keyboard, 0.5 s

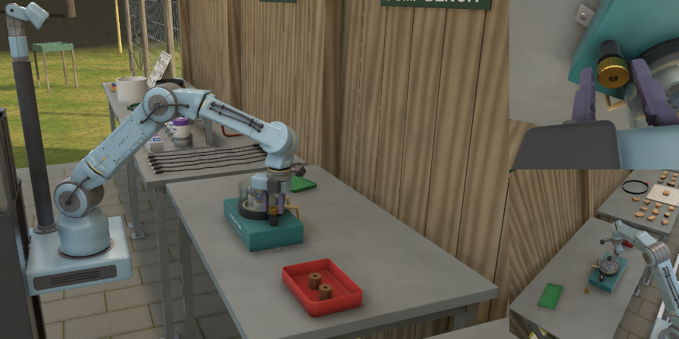R 59 559 1312, 0 100 0, -87 0 49, 35. Base. Camera 671, 0 32 95, 100 1 0

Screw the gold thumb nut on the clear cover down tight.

> a1 w17 q61
